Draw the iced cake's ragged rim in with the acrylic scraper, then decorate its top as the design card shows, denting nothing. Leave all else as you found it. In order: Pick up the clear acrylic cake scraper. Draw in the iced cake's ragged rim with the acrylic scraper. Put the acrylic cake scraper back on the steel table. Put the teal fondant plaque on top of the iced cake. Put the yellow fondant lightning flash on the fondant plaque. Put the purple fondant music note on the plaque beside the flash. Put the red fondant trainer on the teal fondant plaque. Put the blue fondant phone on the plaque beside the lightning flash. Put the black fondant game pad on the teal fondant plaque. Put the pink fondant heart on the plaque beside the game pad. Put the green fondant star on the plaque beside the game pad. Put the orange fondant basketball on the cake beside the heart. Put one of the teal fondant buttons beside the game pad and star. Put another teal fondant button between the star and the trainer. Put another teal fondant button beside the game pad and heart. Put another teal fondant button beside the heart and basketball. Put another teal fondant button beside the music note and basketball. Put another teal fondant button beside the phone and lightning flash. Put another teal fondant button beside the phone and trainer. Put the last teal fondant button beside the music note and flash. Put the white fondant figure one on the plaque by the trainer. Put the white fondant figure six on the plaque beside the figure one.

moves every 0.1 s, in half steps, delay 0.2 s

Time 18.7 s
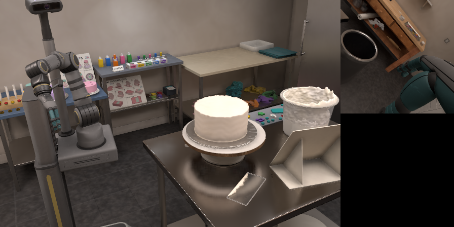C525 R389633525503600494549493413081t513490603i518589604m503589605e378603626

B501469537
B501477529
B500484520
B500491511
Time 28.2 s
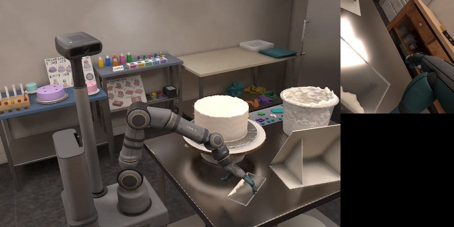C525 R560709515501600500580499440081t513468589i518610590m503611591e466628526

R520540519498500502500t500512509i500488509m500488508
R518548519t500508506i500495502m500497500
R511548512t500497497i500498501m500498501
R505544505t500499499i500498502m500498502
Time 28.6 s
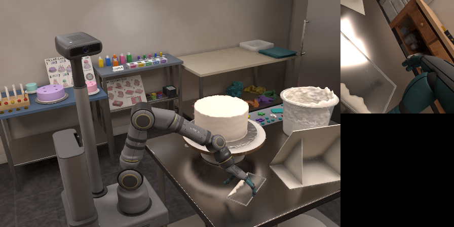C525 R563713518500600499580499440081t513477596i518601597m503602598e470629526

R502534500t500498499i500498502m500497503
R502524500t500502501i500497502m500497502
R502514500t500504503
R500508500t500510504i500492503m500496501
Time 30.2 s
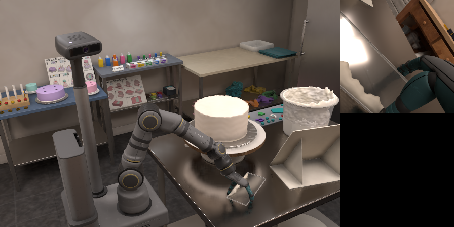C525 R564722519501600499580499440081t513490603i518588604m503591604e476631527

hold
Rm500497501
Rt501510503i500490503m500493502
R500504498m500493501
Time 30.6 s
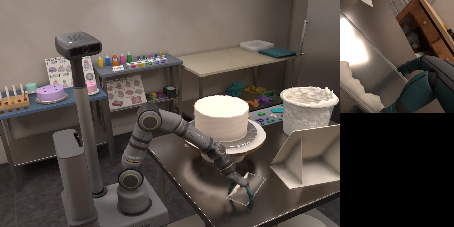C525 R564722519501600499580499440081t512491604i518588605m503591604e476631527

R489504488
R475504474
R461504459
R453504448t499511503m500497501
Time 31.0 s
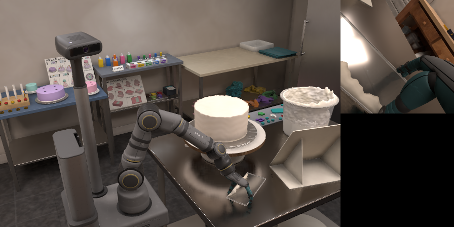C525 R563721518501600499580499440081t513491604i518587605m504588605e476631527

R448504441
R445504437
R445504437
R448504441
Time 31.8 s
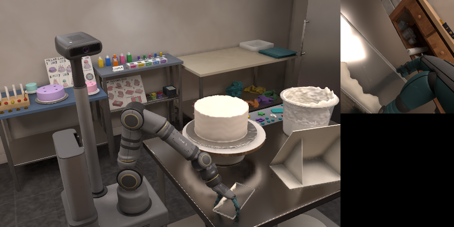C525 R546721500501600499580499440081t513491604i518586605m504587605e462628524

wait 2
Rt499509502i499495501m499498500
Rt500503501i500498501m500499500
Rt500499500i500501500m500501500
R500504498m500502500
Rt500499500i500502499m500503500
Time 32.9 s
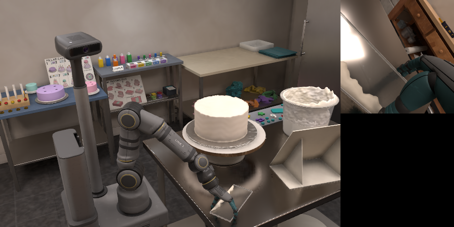C525 R544722497501600499580499440081t513488603i518588604m504589605e460627524

Rt499497498i500507496m499504498
Rm500499500
Ri500505497
Rt500500499i500504497
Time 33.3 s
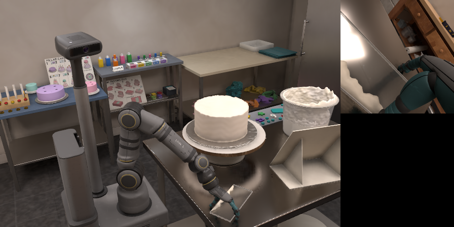C525 R544722497500600499580499440081t513481599i518594602m503600600e460627524

hold
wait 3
R500496500
R500492500
R500480500
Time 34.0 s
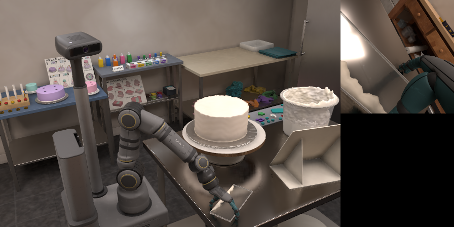C525 R544722497500600499580499440081t513482599i518595601m504598601e460627524

R502470500
R502460500
R502460500
R502470500
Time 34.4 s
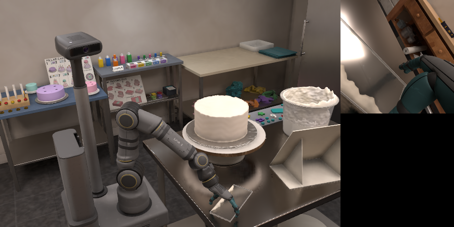C525 R543718497500600499580499440081t513482599i518596601m504598601e458627524

hold
Ri500503498
Ri500503498
Ri500503498
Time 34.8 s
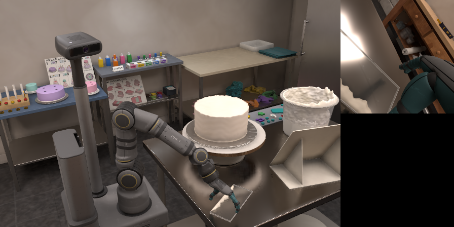C525 R544714497500600499580499439081t513482599i518596601m504598601e455627524

Ri500501498
Rt500501501i499500499m500494501
Rt500503502i498498500m500472500
Rt500506504i496497501m500450485
Rt500507504i496497501m501449467
Rm502467464
Ri499499500
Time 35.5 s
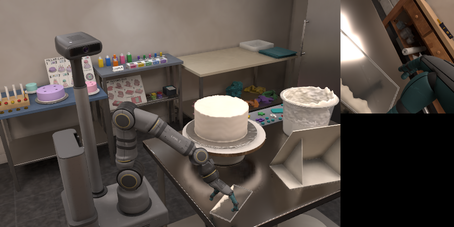C525 R544714497500600499580499440081t513484601i516591603m503570600e455627524

hold
Rm500499496
R501500504t500503501i500493501
R507500523500500498500t500508501i500487495
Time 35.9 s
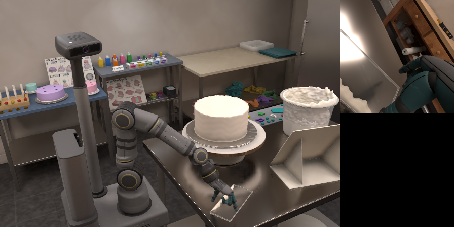C525 R544714497500600499580499440061t513489603i513589604m505537564e455627524

R513504546t500510498i500483489
R520506571497500496500t500511493i500487487
R522508583497500496500t500512487i500491491
R520506580497498494500t500510489i500497497
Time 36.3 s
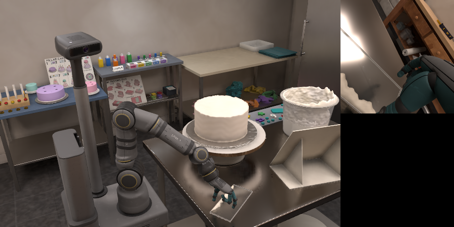C525 R544714500501600499580498440047t513496604i513574600m505537562e455627525

R517506566t500506495
R510504541t500506500i501494499m500500499
Rt500499500i500499500m501500500
Rt500503498m500500501
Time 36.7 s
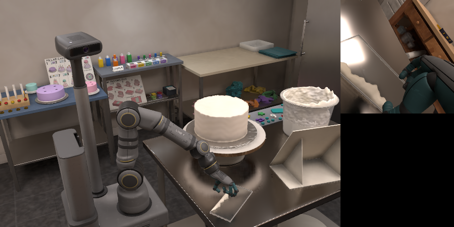C525 R548715514504600497580495440030t513509592i513567591m505537562e458627526

R502500500500500500500t500500499i500499500m500500501
Rt500508499i501492498m500500498
Rt500501499i500501500m500500499
Ri503496503m500495503
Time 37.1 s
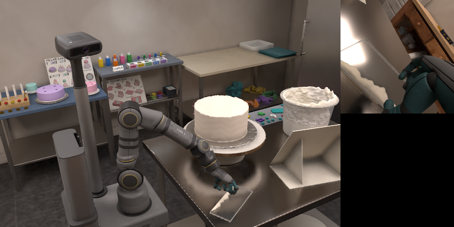C525 R548715516504600497580495440026t513512592i513565591m505536563e458627526

Ri504494504m499499507
Ri503492503m499505511
Ri502508504m499506512
Ri501517503m500507512
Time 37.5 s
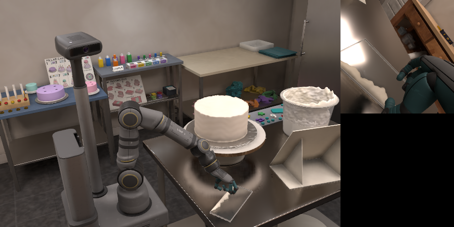C525 R549715516504600497580495440021t513513591i516560594m505533565e458627526

Ri502518503m500509511
Ri502518500m500510511
Ri502518498m500511510
Ri501518497m500513509
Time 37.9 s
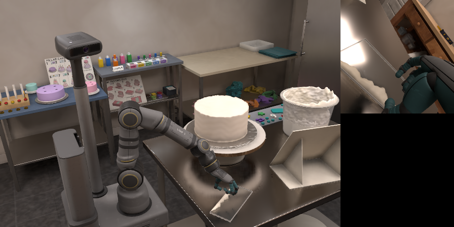C525 R549715516504600497580495440031t513513591i518571598m504542580e458627526

Ri501518495m500514508
Ri501517494m500515506
Ri501514494m500516505
Ri501510496m500517503
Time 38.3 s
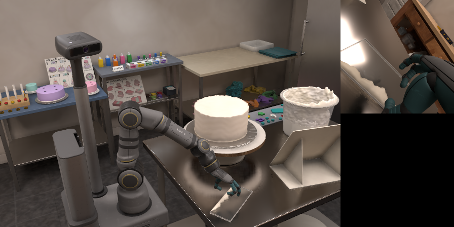C525 R549715516504600497580495440050t513513591i520593595m504557592e458627526

Ri500507497m500518502
Ri500506497m500518500
Ri500506497m500519498
Ri501505497m500515498
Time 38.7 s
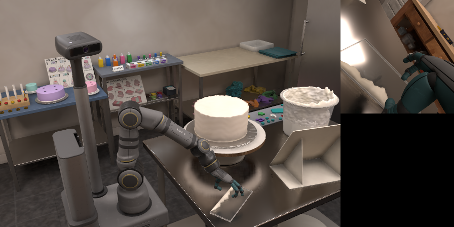C525 R549715516504600497580495440068t513513591i521608589m504578598e458627526

Ri501505497m500512499
Ri501505497m500508500
Ri500504497m500507500
Ri500503497m500507500
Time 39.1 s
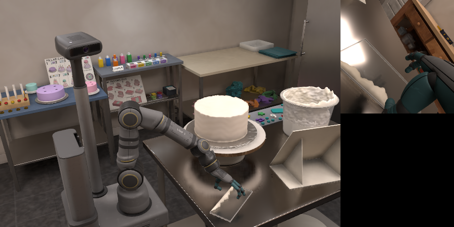C525 R549715516504600497580495440081t513513591i522615586m504598596e458627526

Ri500502498m500507499
Rm499507499
Rm499507498
Rm500506498
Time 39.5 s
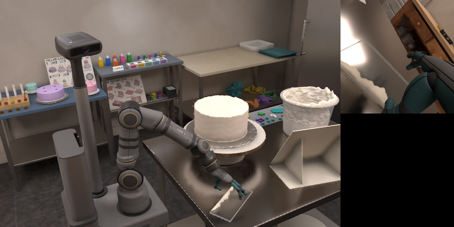C525 R549715516504600497580495440081t513513591i522620582m504607596e458627526

Rm500506498
Rm500506498
Rm500506497
Rm500506497
Rm500506496
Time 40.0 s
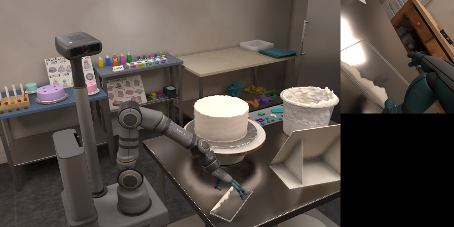C525 R549715516504600497580495440081t513513591i522621581m504619593e458627526

Rm500505496
R500504500m500505496
R500518500
R500534502m500502498
R500544502
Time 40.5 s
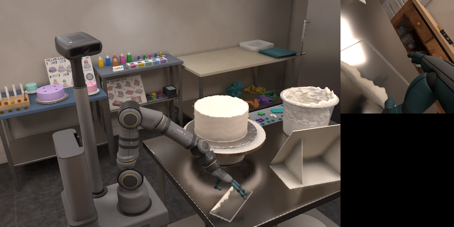C525 R548716516504600497580495440081t513513591i522621581m504628587e458627526

R500542502
R500534500
R500526500
R502516500
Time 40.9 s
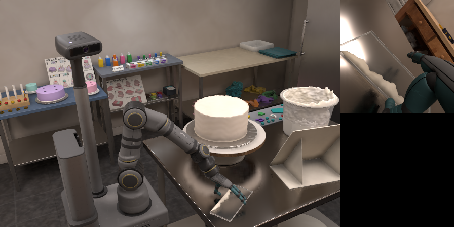C525 R548723517504600497580495440081t513513591i522621581m504629586e463628526

R502510500
hold
hold
hold
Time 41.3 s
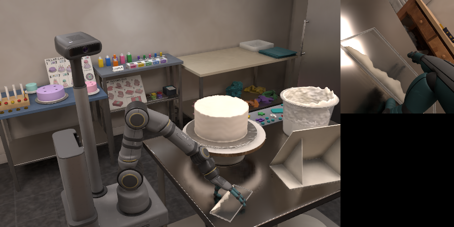C525 R548725517504600497580495440081t512513590i522621581m504629585e465628526

R505506495
R509504492
R512504489
R516504487
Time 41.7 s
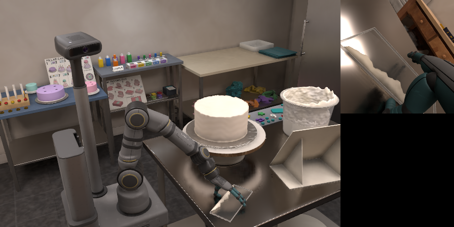C525 R549725517504600497580496440081t513512590i522621581m504629585e465628526

R518504486
R518504486
hold
hold
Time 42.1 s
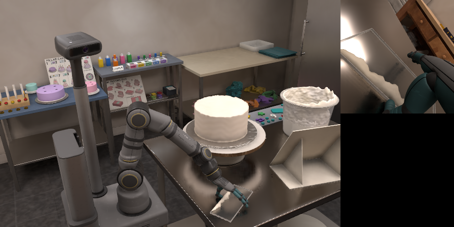C525 R551724515504600497580496440081t512511590i522621581m504629585e466628526

hold
Ri499495506m500493506
Ri498491509m500484514
Ri497491509m500482514
Ri498490509m500481512
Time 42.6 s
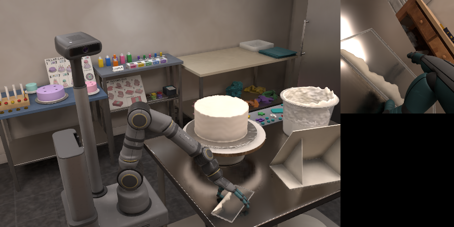C525 R551724514504600497580496440081t513511591i522619584m504625589e467629526

Ri499492507m500485508
Ri499490507m499479509
Ri499487508m499479508
Ri498487508m499479508
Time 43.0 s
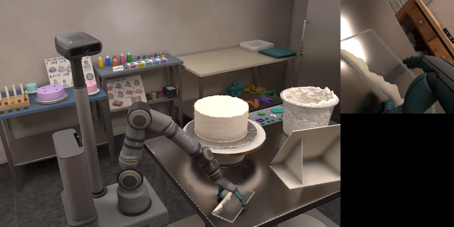C525 R552724514504600497580495440081t513511591i520608594m504611600e467629526

Ri499490506m499479507
Rt500503499m500479507
Ri500494504m500479506
hold
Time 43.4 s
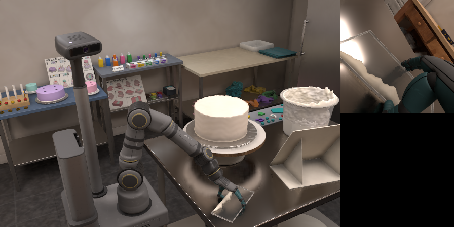C525 R552724514506600496580493440081t513510592i519603598m503606602e467629526

hold
R496508503504502507500
R495506505506502509500
R494504503509502513500
R496504501511500516500
R500500498514500520500
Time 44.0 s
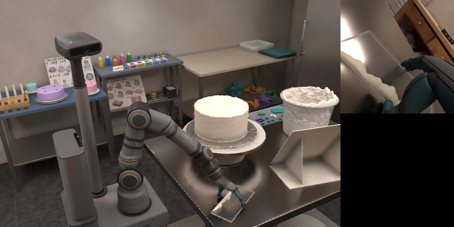C525 R552723514505600496580494440081t514510592i519602598m503605603e467629526

R502498498517500525500
R504492497523502532500
R503490495528502537500
R507486495531500543500
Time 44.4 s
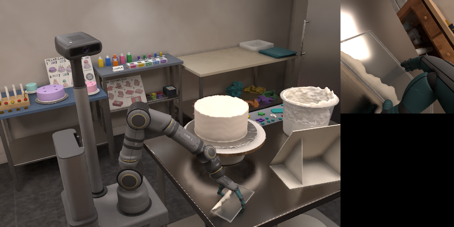C525 R552722514497600502580504440081t514510592i519601598m503605603e467629525

R507486495534500546500i500497502
R509486494536500548500i500498501
R509488494536500546500i500499500
R506496497527500533500i499498501
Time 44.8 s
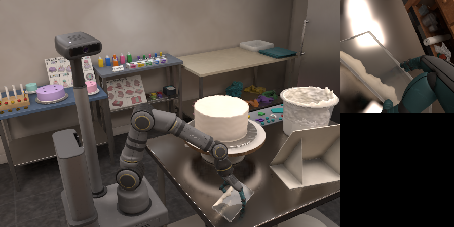C525 R553717513476596517576529442079t514510592i519599600m503605603e472630523

Ri499497502m499480506
hold
Ri499495502
Ri499495502
